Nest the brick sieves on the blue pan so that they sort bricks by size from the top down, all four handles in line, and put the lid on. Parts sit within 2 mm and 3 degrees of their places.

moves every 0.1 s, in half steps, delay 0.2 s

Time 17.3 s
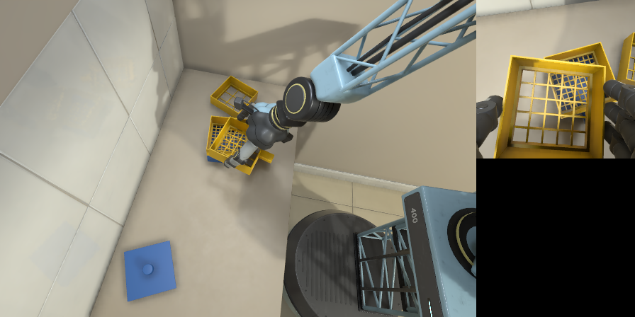C564 R511659343457589517536500593126t500423676i530568678m500573678r470571678e596498309

R466498564498466501500t500506501
R474502551498474501500m500494501r500496500
R482502532501484502500t500505501i500501500
R490500513501492502500t500504501r500497500
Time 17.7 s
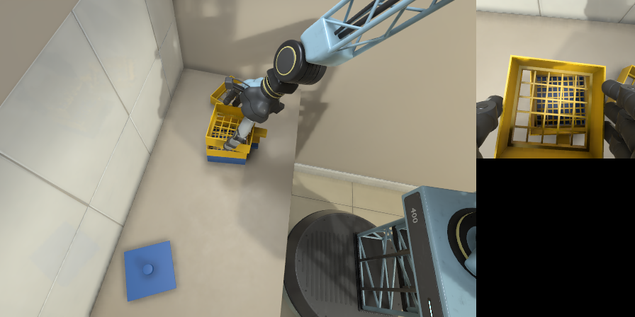C564 R505658358454589505511500599126t500423676i530566678m500573678r470571678e600503324

Ri500502500m500495501
Rt500503500
Rr500498500
hold
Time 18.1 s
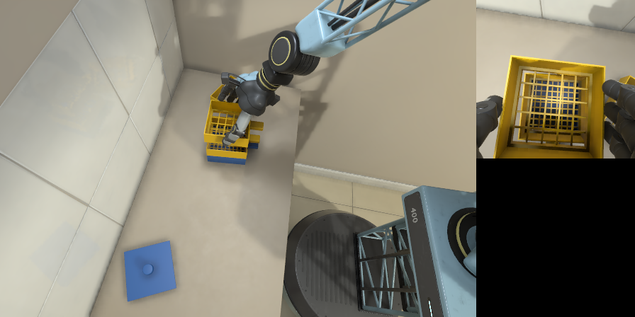C564 R503658361454589502506500600127t500423676i530567679m500573678r470571678e600506329

hold
R500500500503500500500
R500500500504498499500t500503501
R500500500504496499500i500501500m500496501
R501500502506496498500
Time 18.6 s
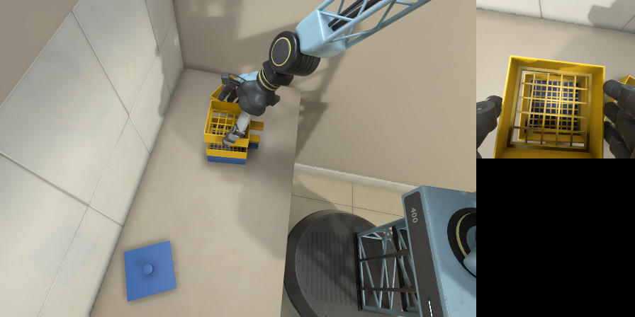C564 R503658361453588503506499600127t500422675i530568679m500572678r470571678e600506329

R503500500506496498500
R500500500504496499500t500505501m500496500
Rt500506501i500499500r500497501
Rt500507501
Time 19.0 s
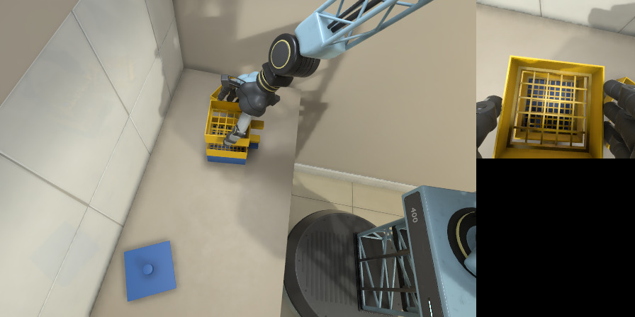C564 R503658361454589505503495600127t500422675i530568679m500572678r470571678e599505327

Rt500506501
Rm500495501
R502502499t500504501r500498500
R500510497500500497500
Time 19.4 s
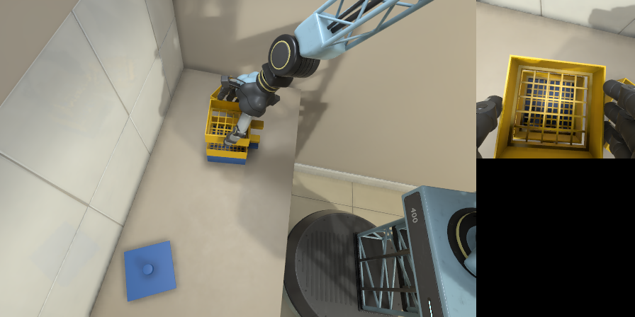C564 R503658361454589506502495600127t500423675i530568679m500573678r470571678e598506327

R499518498
R499526498500500497500
R501530502
R500528500m500496501
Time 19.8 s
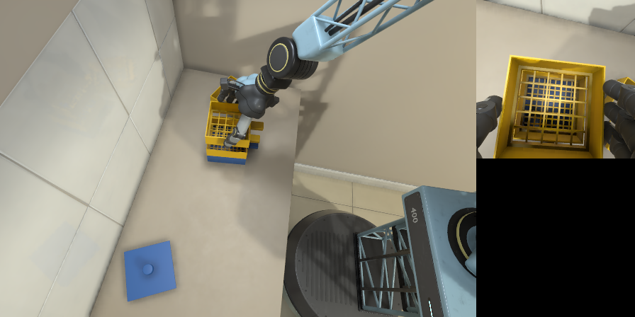C564 R503661361455589506502495600127t500422675i530568679m500572678r470571678e597506327

R500522500
R502516499
R502514499
R500510500m500495500
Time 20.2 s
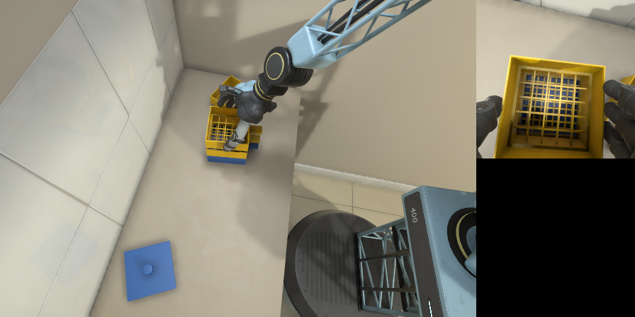C564 R503666361456590506502494600127t500423675i530568679m500573678r470571678e594510331

R500506500t500505501
hold
hold
R500502500t500503501m500497501
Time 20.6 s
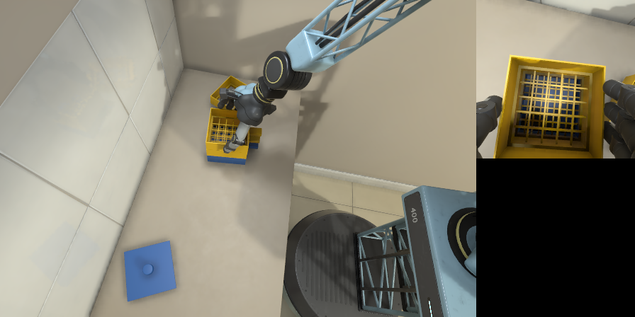C564 R503669361456589506502494600127t500423676i530568679m500572678r470571678e594511333

Rt500501500m500499500r500499500
Rt500499500i500501500m500501500r500501500
hold
Rt500499500i500502500m500501500r500501500
Rt500499500i500502500m500501500r500502500
Rt500497500i500504500m500503500r500504500
Rt500495500i500509500m500506500r500507500
Rt500497500
Rt500500501m500503500
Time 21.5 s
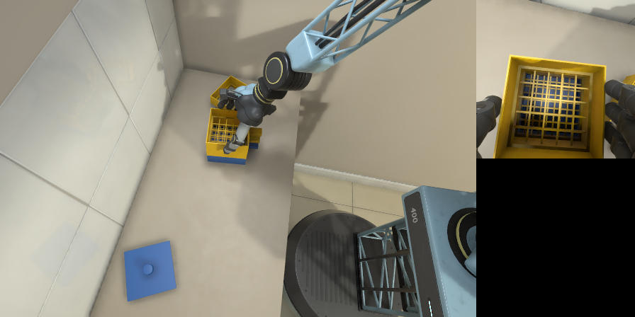C564 R503669361456590506502494600131t500420675i530570679m500575677r470573678e594511333

Ri500503499
Ri500501499m500499500
R500488500t500498500i500504499m500503500r500503500
R499470506500502500500t500494500i500507500m500506501r500507500
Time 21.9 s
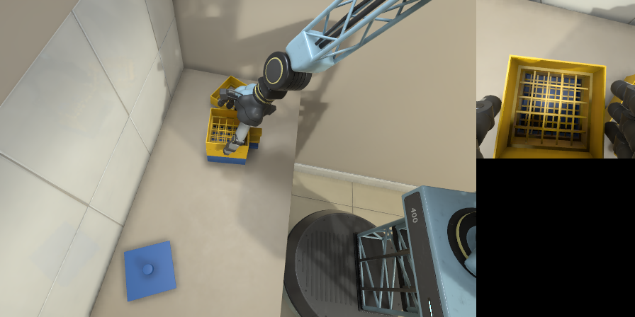C564 R503669361456590506502494600138t500418676i530578678m500579677r470579678e594511333

R497444522500506500500t500492500i500508500m500507501r500508500
R496430544498512501500i500506500m500505500
R493434572498520501500
R490452594500526503500m500501500
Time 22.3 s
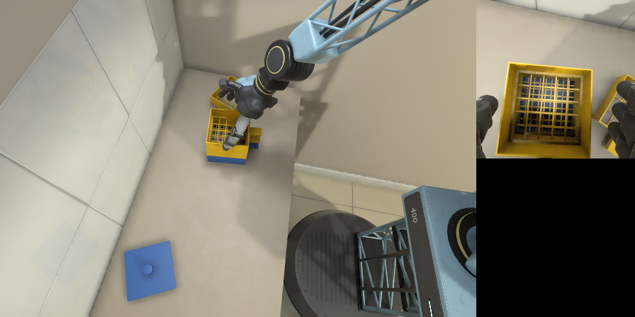C564 R502661364456589507505495600151t500412676i530586678m500586678r470586678e595508329

R490480607498528504500
R493502612498530504500
R498522611500530503500
R501538603501528504500
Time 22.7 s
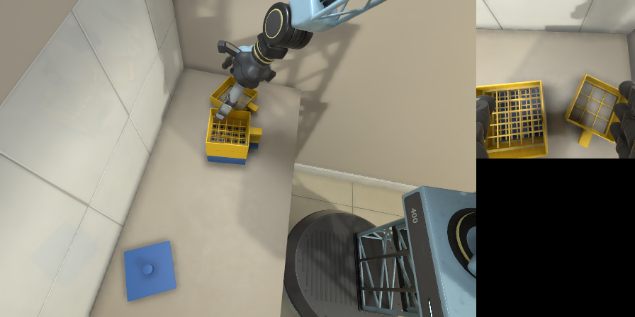C564 R501653384456589514524497597152t500410676i530588678m500588678r470587678e593506325

R511558593501528504500
R523572581501528504500
R527574550501526504500
R530566525501522504500
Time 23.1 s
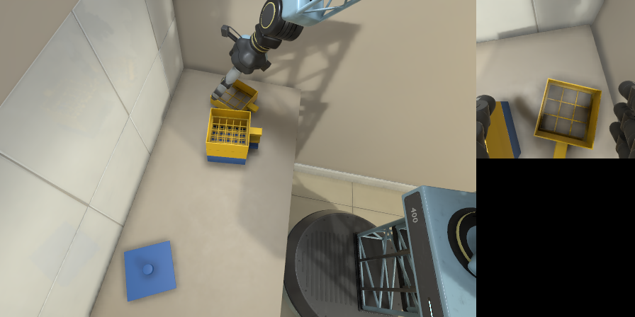C564 R502662406457588522544499590152t500410676i530588678m500588678r470587678e587515334

R526548508502514503500
R518530501501508502500
R508514497501504502500
hold
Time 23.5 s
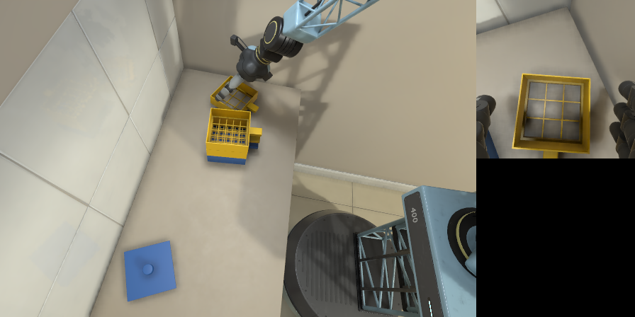C564 R507675412459587528556500583152t500410676i530588678m500587678r470587678e588523344

hold
hold
R500512497t500504500i500496500m500496500r500496500
R499530496t500505500i500494500m500495500r500495500
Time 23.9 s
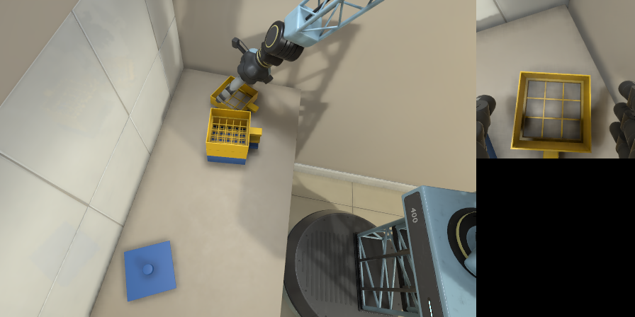C564 R508676411459586528557500582152t500410676i530588678m500587678r470587678e589524346

R499548496499502498500t500505500
R499558498t500502500i500499500m500499500r500499500
R499556498t500505502i500498501m500498501r500497501
R503546500t500501500i500500501m500499500r500499500
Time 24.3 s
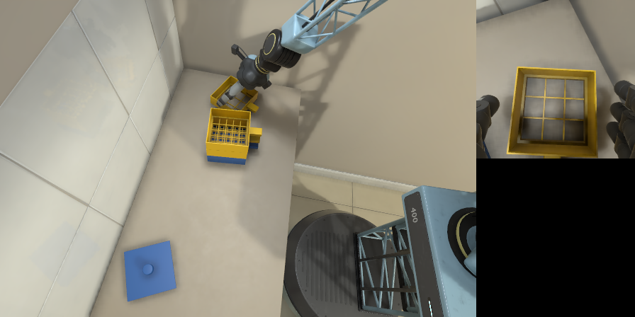C564 R508683411459587528557500582144t500415676i530582678m500583678r470583678e588527349

R502528499t500502501i500498501m500498501r500498501
R502516499t500505501i500496501m500497501r500497501
R500506500t500499499i500500499m500501500r500501500
Rm500501499
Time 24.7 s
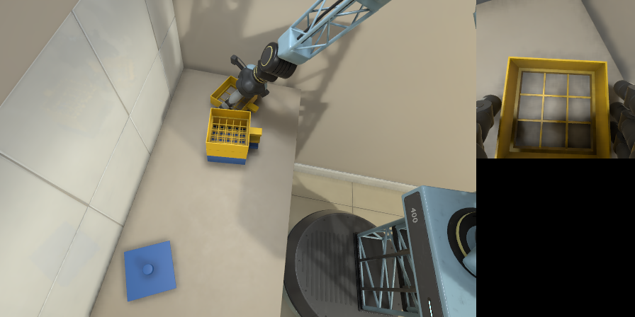C564 R508692411459587528558500582141t500417677i530581679m500581679r470581678e588535356

R499500498i500503499
Rt500498499
Rt500501500i500498500m500499500r500499500
Rt500505500i500494500m500496500r500496500
Rt500506500i500491500m500492500r500492500
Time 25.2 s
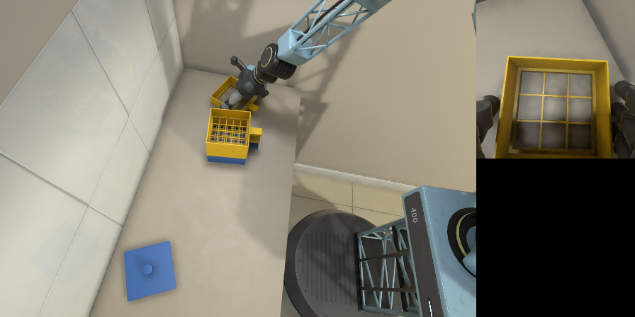C564 R508692411459587528558500582142t500416676i530582678m500582678r470582678e588535357

R500500500t500506500i500495500m500495500r500491500
Rt500502500i500495500m500496500r500496500
Rt500501500m500496500r500497500
Rt500500501i500498500m500499500r500501500
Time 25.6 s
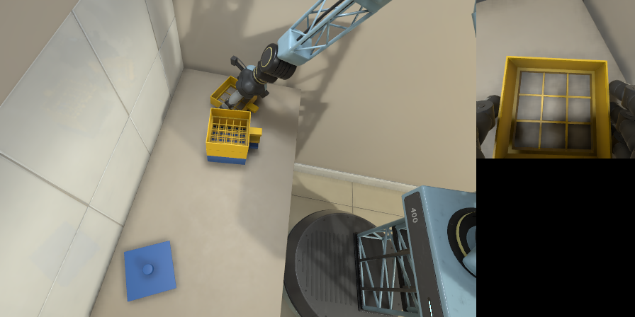C564 R508692411459587528558500582130t500422676i530574678m500575678r470573678e588535357

Rt500505502i500498501m500497501r500498501
R500498500t500509502i500496501m500497501r500496501
R500486500m500496501
R500470500t500510501i500493500m500494500r500494500
R500440500
R500414500r500494500
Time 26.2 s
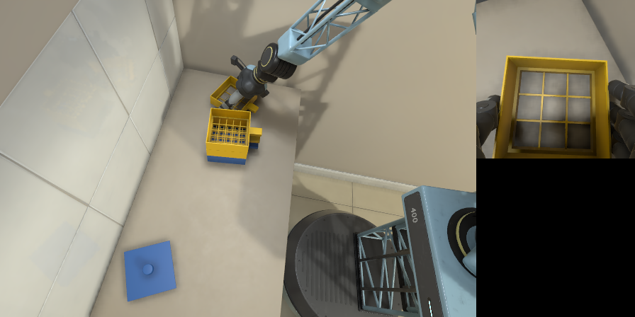C564 R508692411459587528558500582127t500423677i530573678m500573679r470573679e588535356

R502394499i500494501
R499390493500498500500
R497396470500492500500
R495406445500484500500
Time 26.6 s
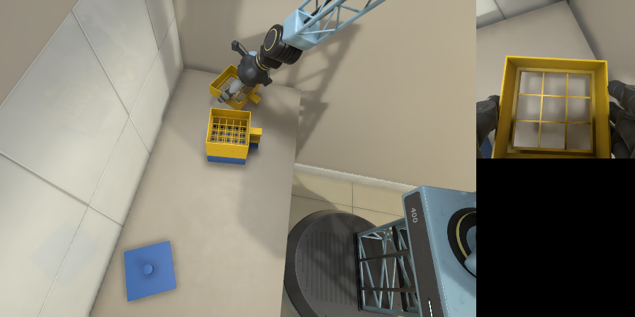C564 R508675411459587528557500582126t500423676i530572678m500572678r470572678e588523344

R494422424502476499500
R491434411499470498500
R489448402499468498500
R490458399499466498500
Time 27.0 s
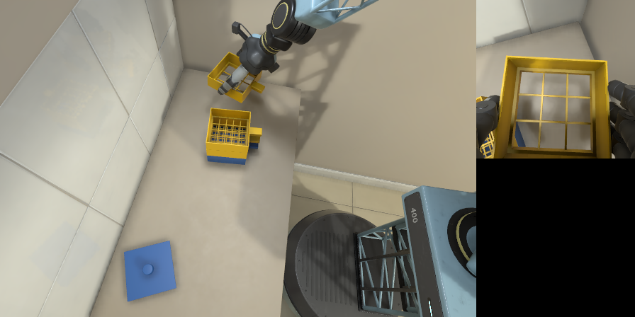C564 R507655400456586525548500588126t500423676i530572678m500572678r470572678e593509330

R490470393497466500500
R490480396497468500500
R490496409498472501500
R491510423498476501500
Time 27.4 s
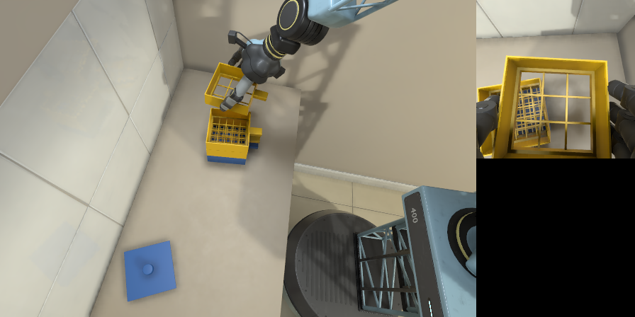C564 R505645378452587513526499597126t500423676i530572678m500572678r470572678e601501321

R495518451497484500500
R498516474499490498500
R499510488
R499504496498498501500
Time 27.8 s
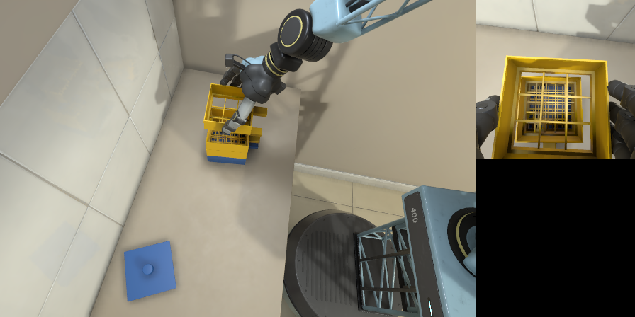C564 R503646362451587505509500600126t500423676i530572678m500572678r470572678e604500321

R500500500
hold
R500500500
R501512502
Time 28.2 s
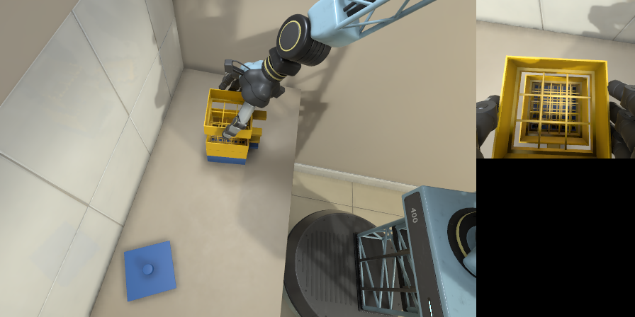C564 R503648360450587503507500600126t500423676i530572678m500572678r470572678e604501322

R502524503
R500536503
R500538500
R501536502
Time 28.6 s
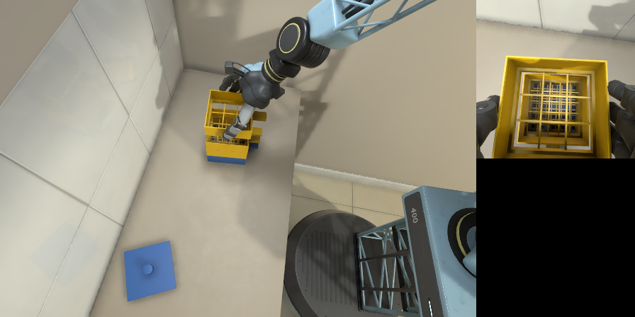C564 R503651361450587503507500600126t500423676i530572678m500572678r470572678e604502325

R501528502
R502520499
R502516499
R500512500
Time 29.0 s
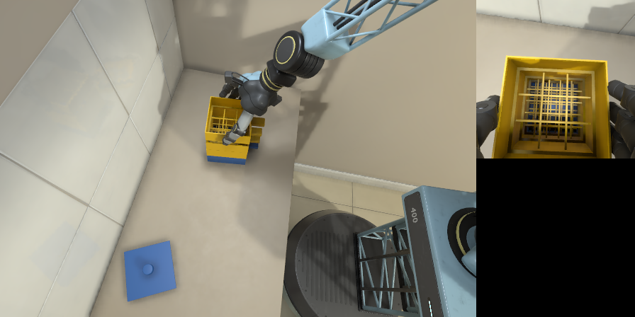C564 R503658361450587503507500600126t500423676i530572678m500572678r470572678e603507332

R500508500
R500504500
hold
hold
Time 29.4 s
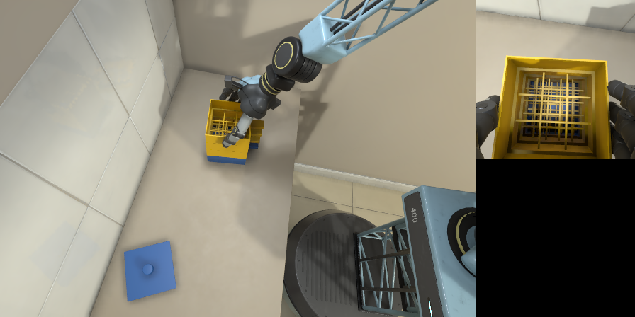C564 R503661361450587503507500600126t500423676i530572678m500572678r470572678e602509334

Rt500505501i500497501m500497501r500497501
R500502500t500501500i500501500m500501500r500501500
Rt500499500
Rm500501500r500501500
Rt500499500i500501500m500501500r500501500
Rt500499500i500502500m500502500r500501500
Rt500495500i500505500m500505500r500505500
Rt500496500i500505500m500505500
Rt500498500i500504500
